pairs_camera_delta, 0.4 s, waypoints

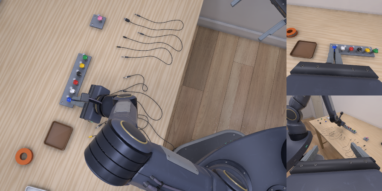R 288 -207 771, -75 59 32, -59 -80 11, 110. L -224 19 939, -78 -8 62, 29 -93 24, 4. Camera 966, 0 -25 -97

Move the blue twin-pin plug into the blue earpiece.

R: position x=-1 y=+0 z=+0 rotation rx=+0.0 ry=+0.0 rz=+0.0 | L: position x=+1 y=+0 z=+1 rotation rx=-0.3 ry=-0.1 rz=+0.0 grip=-4
